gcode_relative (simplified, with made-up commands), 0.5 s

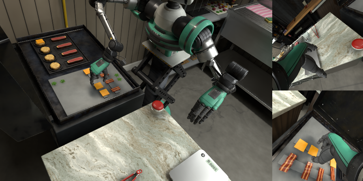R 504 1 53, 0 0 -100, 100 -9 0, 35, tips 14 12 124, 15 82 125, 6 43 74, -10 40 66, -21 39 59. L 322 495 194, 0 0 -100, -100 0 0, 96, tips 15 12 123, 21 -106 124, 4 -106 125, -13 -107 122, -28 -104 102. Base. Camera 943 668 848, -52 -46 -72, -76 64 14

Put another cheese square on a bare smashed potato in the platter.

T1 G91 G1 X-0.2 Y-1.0 Z-13.6 A0.0 B0.0 C-0.5 S35.5
